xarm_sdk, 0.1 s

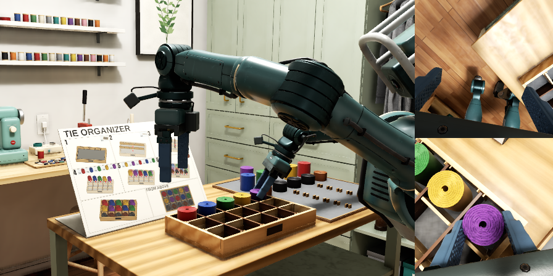R 414 -326 66, 48 15 -86, 30 -96 0, 51. L 533 183 242, 0 0 -100, 0 -100 0, 110. Base. Camera 289 1025 443, 21 -97 -16, -98 -21 2
right.set_servo_cartesian([414.0, -326.1, 65.6, 179.7, -30.4, 17.3])
right.set_gripper_position(390)
left.set_servo_cartesian([533.0, 182.6, 241.6, 180.0, -0.1, 0.1])
left.set_gripper_position(850)
base.move(0.0, 0.0, 0.0)

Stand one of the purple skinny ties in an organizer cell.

right.set_servo_cartesian([414.1, -326.0, 64.7, 179.7, -30.4, 17.3])
right.set_gripper_position(468)
left.set_servo_cartesian([533.2, 182.6, 241.5, 180.0, -0.1, 0.1])
base.move(-0.3, 0.0, 0.0)
